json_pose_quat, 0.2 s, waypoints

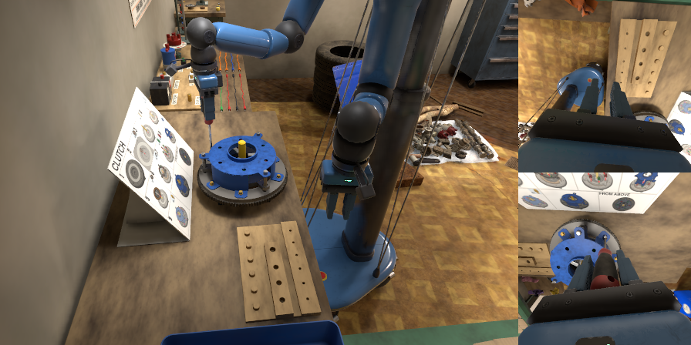R 507 72 242, 0 0 -100, 24 -97 0, 43. L 223 472 202, 1 2 -100, 99 -14 1, 24. Base. Camera 458 990 742, -9 -78 -63, -99 10 1
{"right": {"position": [0.507, 0.072, 0.242], "rotation": [0.001, -0.993, -0.121, -0.001], "gripper": 0.043}, "left": {"position": [0.223, 0.472, 0.202], "rotation": [0.003, -0.756, -0.654, -0.010], "gripper": 0.024}, "base": [0.000, 0.000, 0.000]}

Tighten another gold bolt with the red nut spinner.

{"right": {"position": [0.507, 0.071, 0.241], "rotation": [0.001, -0.985, -0.172, -0.001], "gripper": 0.000}, "left": {"position": [0.222, 0.471, 0.202], "rotation": [-0.001, -0.757, -0.654, -0.012]}}
